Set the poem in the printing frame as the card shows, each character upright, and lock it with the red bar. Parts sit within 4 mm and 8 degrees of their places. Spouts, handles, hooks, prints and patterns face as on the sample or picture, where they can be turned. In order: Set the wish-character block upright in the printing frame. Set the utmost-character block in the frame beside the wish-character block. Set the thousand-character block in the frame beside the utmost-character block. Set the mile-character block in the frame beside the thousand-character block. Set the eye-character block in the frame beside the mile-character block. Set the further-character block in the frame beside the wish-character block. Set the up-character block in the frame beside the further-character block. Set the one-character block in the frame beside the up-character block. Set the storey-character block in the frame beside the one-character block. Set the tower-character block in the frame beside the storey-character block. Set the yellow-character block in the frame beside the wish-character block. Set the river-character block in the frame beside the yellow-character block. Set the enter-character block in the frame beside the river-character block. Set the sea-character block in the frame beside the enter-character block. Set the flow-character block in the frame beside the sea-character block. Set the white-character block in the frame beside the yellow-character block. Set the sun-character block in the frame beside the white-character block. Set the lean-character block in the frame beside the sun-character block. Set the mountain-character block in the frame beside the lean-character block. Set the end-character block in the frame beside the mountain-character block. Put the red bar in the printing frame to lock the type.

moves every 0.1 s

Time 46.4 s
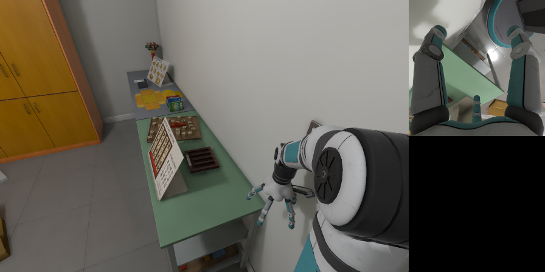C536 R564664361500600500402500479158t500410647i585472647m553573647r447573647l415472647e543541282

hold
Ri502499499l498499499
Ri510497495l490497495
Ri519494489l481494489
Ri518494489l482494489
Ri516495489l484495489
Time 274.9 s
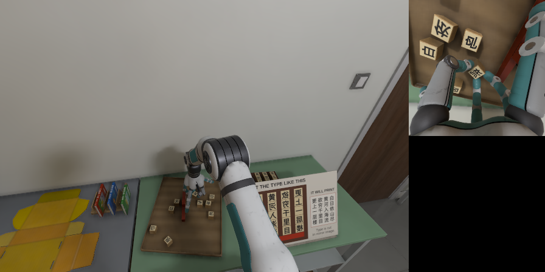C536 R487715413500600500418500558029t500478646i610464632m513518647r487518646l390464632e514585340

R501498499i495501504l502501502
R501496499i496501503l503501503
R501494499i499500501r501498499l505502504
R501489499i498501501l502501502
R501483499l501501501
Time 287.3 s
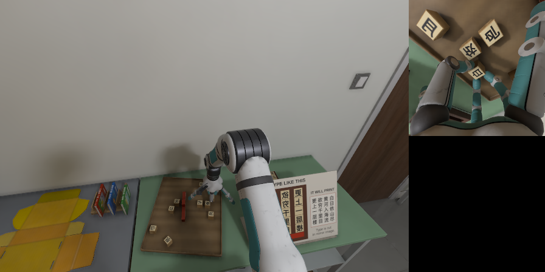C536 R510715409500600500511500599030t500479646i611464631m513518646r486520646l391464632e525579339

Ri496501503l504501503
R501496499i496501503l505502504
R501493499i494502504m499498499l503501503
R501488499i495502504l503501502
R501485499l503501502
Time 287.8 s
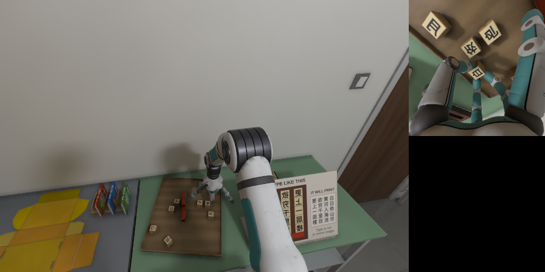C536 R510712409500600500511500599028t500479646i603467637m513518646r486519646l396466637e525577338

R501482500i498501502l502501501
R501482499l501500501
R501486499
R500491500
R500496500
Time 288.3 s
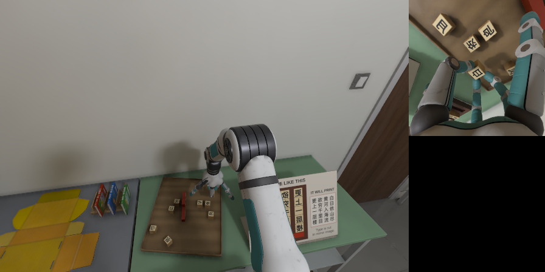C536 R510705409500600500511500599028t500479646i602467638m513518646r486519646l398466638e525573335

hold
hold
R503497500500499500500
R505495501500497500500
R510490504500492500500
R516486508500486500500
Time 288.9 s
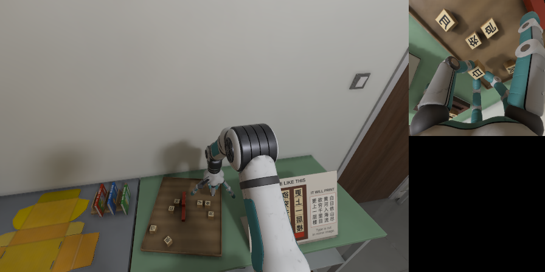C536 R512703410500600500505500600028t500479646i602467638m513518646r486519646l398467638e526573335

R525483514500479500500
R532484519500472500500
R538489522500466500500
R542494524500463500500
R544497525501462500500
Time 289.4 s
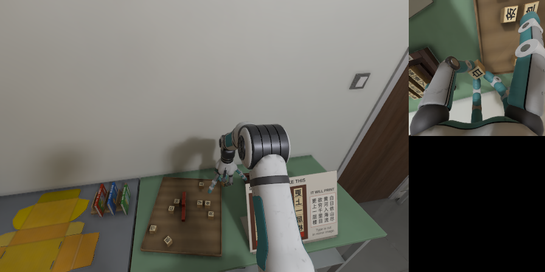C536 R528697420500600500453500588028t500479646i602467638m513518646r486519646l398467638e535575338

R544498525501461500500
R544499525500461499500
R543499526500461499500
R542500525501462500500
R540501523501463500500
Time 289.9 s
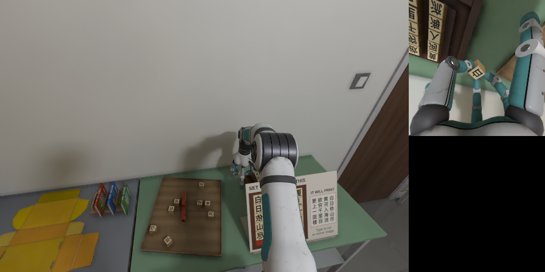C536 R551697434499600500407500537028t500479646i602467638m513518646r486519646l398467638e545586345

R535504519501468499500
R528508516501475499500
R518512511500483500500
R511515506500489500500
R505516502
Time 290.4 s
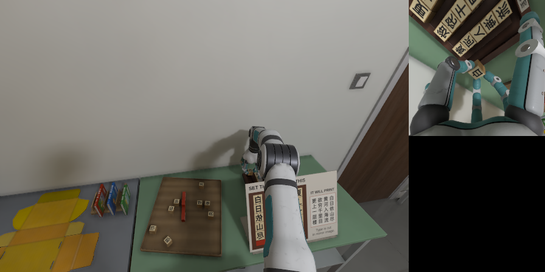C536 R564701442499600499400499497028t500479646i602467638m513518646r486519646l398467638e551599350

R502515500
R500512499501500500500
R500509499
R500505499
R500502499
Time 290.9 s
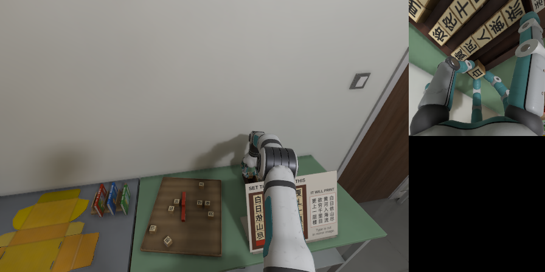C536 R565709442500600500400500494028t500479646i602467638m513518646r486519646l398467638e552602351

hold
R499499499
hold
hold
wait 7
R499499498
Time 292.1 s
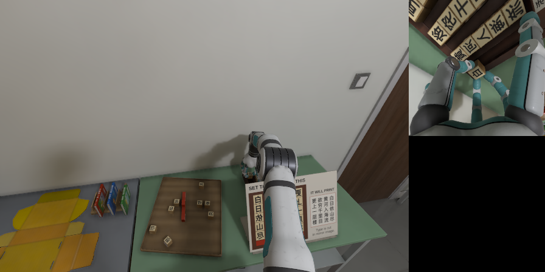C536 R564709442500600500400500494028t500479646i602467638m513518646r486519646l398467638e552602351

hold
hold
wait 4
R501499500r502499499l499500499
hold
R501500500
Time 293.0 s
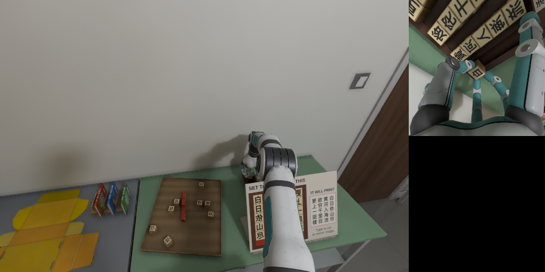C536 R564709443500600500400500494028t500479646i602467638m513518646r487519646l398467638e552602351

R500501499m499499500l501500500
R500502499
R500502499
R500502500r500498500
R500501502
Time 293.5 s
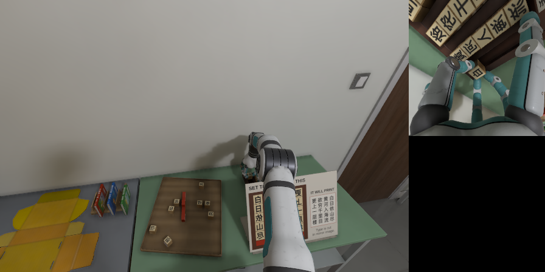C536 R564710443500600500400500494028t500479646i602467638m513518647r487520646l399467638e552604351

R499500502
R499500501t500503499m500497499r501497499
R500501500
hold
R500501499
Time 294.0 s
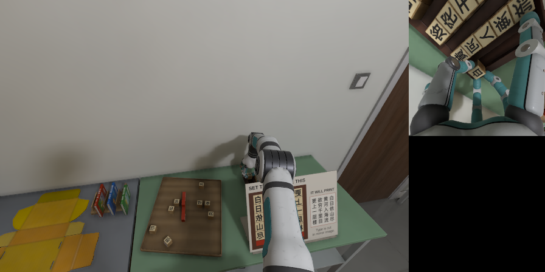C536 R564711444500600500400500494028t500479647i602467638m513518646r487519646l399467638e552606352

R500501499
R500501499
R500500499
R500500499
hold
